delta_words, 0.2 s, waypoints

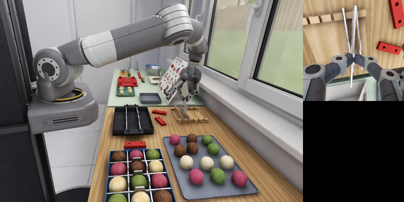R 208 342 941, -11 99 -1, -99 -11 3, 0, tips 0 -11 174, 30 97 176, 0 9 177, -30 102 174. Base. Camera 462, 2 37 93, 100 -5 0

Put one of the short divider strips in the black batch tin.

R left 62 near 9 cw 17 tipleft 1t500527485i500500500m500459472r500506496 B500500500
